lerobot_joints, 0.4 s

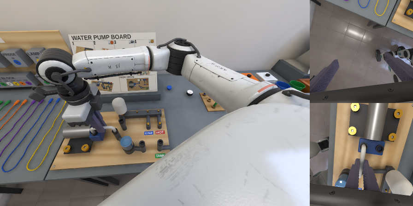R joints 86 11 -82 92 -93 96 20, 424 11 123, -1 2 -100, 87 -50 -2, 10. L joints 143 85 -114 112 -74 114 -150, 330 430 270, 0 0 -100, 0 -100 0, 128. Torso joints 393. Base. Head -34 49. Camera 135 -44 509, 54 -37 -76, -56 -83 0
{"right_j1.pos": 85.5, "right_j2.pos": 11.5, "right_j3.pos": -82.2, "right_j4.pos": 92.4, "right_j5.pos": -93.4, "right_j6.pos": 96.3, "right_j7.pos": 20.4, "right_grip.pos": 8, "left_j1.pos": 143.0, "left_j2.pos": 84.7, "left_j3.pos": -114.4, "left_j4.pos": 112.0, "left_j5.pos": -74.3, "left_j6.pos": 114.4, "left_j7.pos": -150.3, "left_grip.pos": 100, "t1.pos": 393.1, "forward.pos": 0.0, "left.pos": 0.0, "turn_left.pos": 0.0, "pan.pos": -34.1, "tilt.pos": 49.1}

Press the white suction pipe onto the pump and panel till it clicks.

{"right_j1.pos": 85.7, "right_j2.pos": 11.3, "right_j3.pos": -82.2, "right_j4.pos": 91.9, "right_j5.pos": -93.1, "right_j6.pos": 96.7, "right_j7.pos": 20.1, "right_grip.pos": 19, "left_j1.pos": 142.9, "left_j2.pos": 84.8, "left_j3.pos": -114.5, "left_j4.pos": 112.1, "left_j5.pos": -74.4, "left_j6.pos": 114.2, "left_j7.pos": -150.3, "left_grip.pos": 100, "t1.pos": 393.9, "forward.pos": -0.1, "left.pos": 0.0, "turn_left.pos": 0.0, "pan.pos": -34.0, "tilt.pos": 49.0}
